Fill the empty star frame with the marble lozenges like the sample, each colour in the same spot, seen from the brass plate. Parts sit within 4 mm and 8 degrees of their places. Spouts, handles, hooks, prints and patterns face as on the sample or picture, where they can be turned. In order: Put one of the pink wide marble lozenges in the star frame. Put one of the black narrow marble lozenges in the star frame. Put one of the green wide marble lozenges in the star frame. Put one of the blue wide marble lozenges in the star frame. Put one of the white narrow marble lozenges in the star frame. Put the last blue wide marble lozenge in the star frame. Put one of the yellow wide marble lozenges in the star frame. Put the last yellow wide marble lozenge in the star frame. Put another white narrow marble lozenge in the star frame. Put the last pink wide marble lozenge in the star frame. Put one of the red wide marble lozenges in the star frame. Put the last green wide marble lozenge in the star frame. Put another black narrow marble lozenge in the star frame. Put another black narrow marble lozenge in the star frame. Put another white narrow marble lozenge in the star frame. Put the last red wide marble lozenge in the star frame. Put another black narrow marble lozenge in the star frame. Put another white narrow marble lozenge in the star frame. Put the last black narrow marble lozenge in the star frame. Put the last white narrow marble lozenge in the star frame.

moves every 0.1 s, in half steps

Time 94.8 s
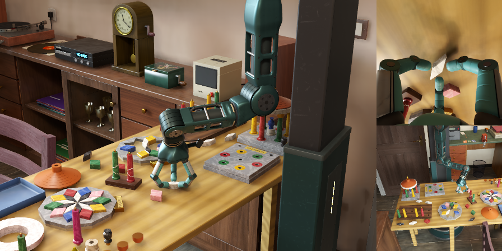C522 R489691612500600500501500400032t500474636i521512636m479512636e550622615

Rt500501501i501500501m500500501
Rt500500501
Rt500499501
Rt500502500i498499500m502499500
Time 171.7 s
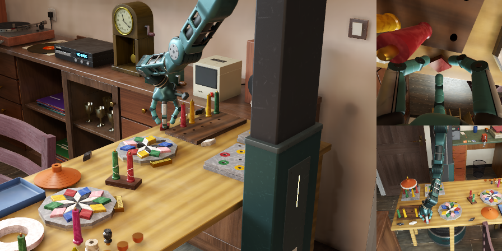C522 R478686733500600500413500450042t500470652i525515652m475514652e497601675

R500512500t500499500
Ri502501501
hold
hold
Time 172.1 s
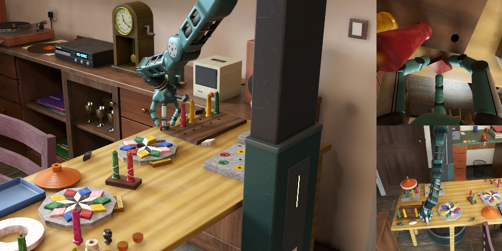C522 R478688733500600500413500450044t500470652i527515653m474515652e496600677

hold
Rt500504500i495497500m504498500
hold
Rt500504500m504498500
Rt500499500i495497500m499500500
Ri495497500
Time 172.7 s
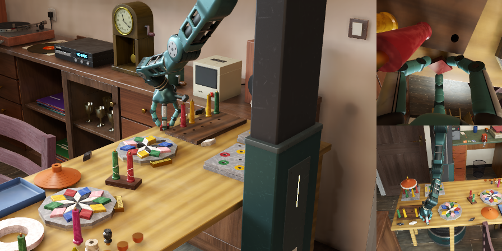C522 R478688733500600500413500450037t500472652i522513653m476514653e497600676

Rt500502500i497498499m503498499
Rt500506498i494497496m508495497
Ri496498497
R500496500t500506498i495497497m508496497
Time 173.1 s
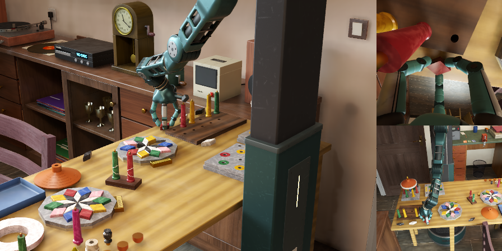C522 R478688733500600500413500450033t500473652i518511651m477513652e497600676

R500490500
R498476499
R495460493m508495497
R483452473502502501500
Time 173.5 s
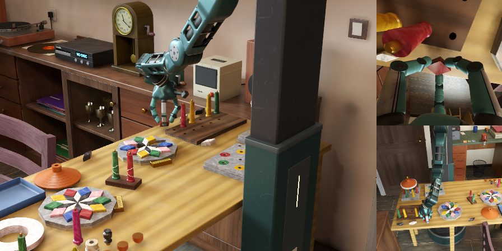C522 R477683733500600500413500450033t500473652i518511651m477513652e498603673

R467454442t500506498i495497498m509495497
R462464417500502500500t500507498i494497498m510495497
R465478404498504499500t500508497i493496497m511494496
R480492398m511494495
